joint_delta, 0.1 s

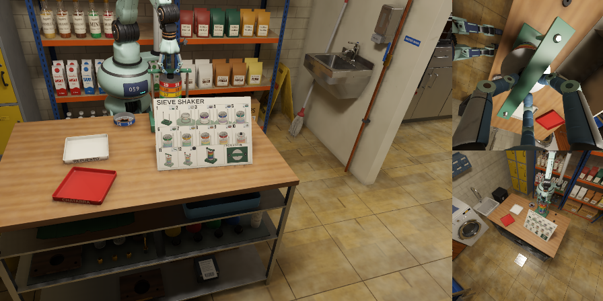R joints -4 14 101 1 60 23, 458 40 300, -2 2 -100, 95 -32 -3, 35, tips 0 -25 149, 22 14 147, -22 14 147. Torso joints 309. Base. Camera 1791 -581 879, -66 49 -57, 55 83 8

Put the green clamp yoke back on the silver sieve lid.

R500503504500492500485t500514495i496491497m505491497 B500500500
